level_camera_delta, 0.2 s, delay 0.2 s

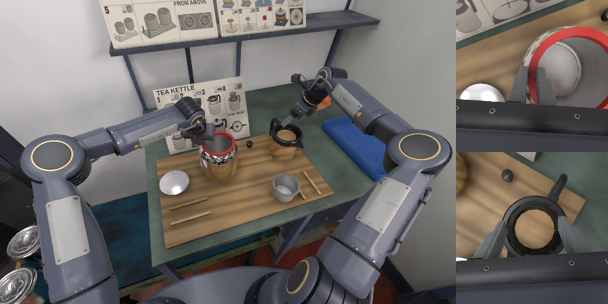R 247 499 635, -31 91 29, 62 -4 78, 70. L -97 544 549, 6 92 40, 99 -1 -13, 11. Base. Head -10 48. Camera 719, 0 74 67, 100 0 0

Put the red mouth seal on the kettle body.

R495504498497494504500 L500502499500500501489 B500500500 E500500
